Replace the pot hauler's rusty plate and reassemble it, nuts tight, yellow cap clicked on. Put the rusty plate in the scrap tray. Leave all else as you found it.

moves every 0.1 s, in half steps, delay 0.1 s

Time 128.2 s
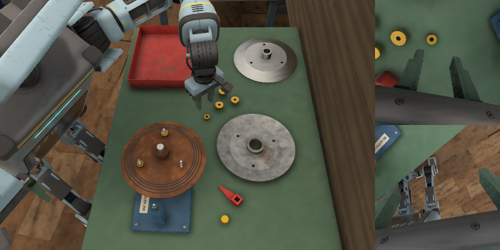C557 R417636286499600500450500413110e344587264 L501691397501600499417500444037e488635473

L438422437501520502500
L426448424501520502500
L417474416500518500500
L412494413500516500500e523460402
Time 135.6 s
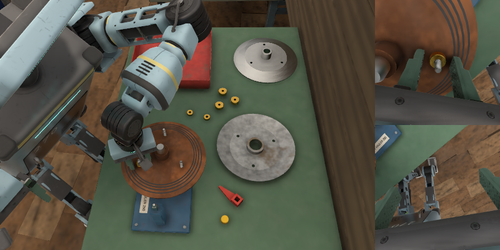C557 R417635286499600500450500413110e344587264 L456690343500600499406500467026e494622408

hold
hold
hold
L500482500e495484504
L502450499
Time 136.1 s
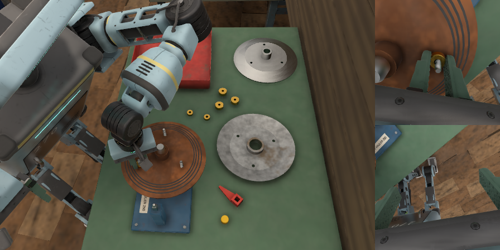C557 R418635286499600500450500413110e344587264 L456690343500600500406499467019e494620409

L511432516500494500500
L528436546500484500500
L545454576500476500500
L555472594500474500500e506494615
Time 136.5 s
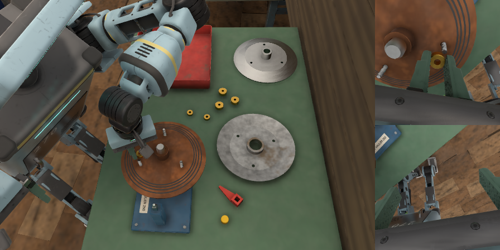C557 R417635286499600500450500413110e344587264 L460677349500600499408499460019e494615422

L559486603502476499500e503506624
L560494605502478499500e496518628
L560500605502478499500e488528624
L561504607502476501500e480538625
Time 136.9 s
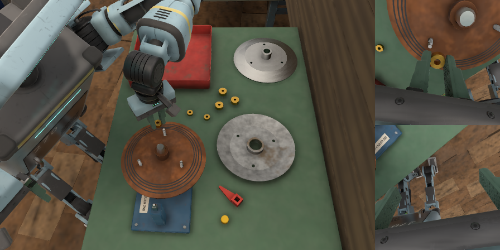C557 R417636286499600500450500413110e344587264 L473674372500600499417499444019e493619450

L560508605500476500500e470544619
L559518603502476499500e465550614
L559530602502474499500e459554602
L558544598502472499500
